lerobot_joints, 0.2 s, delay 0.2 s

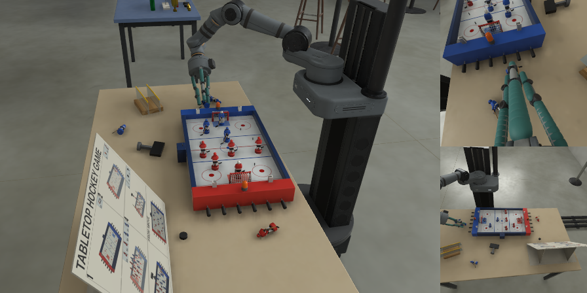R joints 64 -31 66 74 -105 -97 33, 518 -138 46, 2 82 -57, 87 27 42, 29. Torso joints 706. Base. Camera 723 1248 739, -16 -82 -55, -98 19 1
{"j1.pos": 63.6, "j2.pos": -31.4, "j3.pos": 65.7, "j4.pos": 74.2, "j5.pos": -105.0, "j6.pos": -96.8, "j7.pos": 33.1, "grip.pos": 23, "t1.pos": 705.6, "forward.pos": 0.0, "left.pos": 0.0, "turn_left.pos": 0.0}

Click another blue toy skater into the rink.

{"j1.pos": 63.2, "j2.pos": -30.9, "j3.pos": 65.0, "j4.pos": 74.3, "j5.pos": -104.6, "j6.pos": -98.0, "j7.pos": 34.3, "grip.pos": 16, "t1.pos": 705.6, "forward.pos": 0.0, "left.pos": 0.1, "turn_left.pos": 0.0}
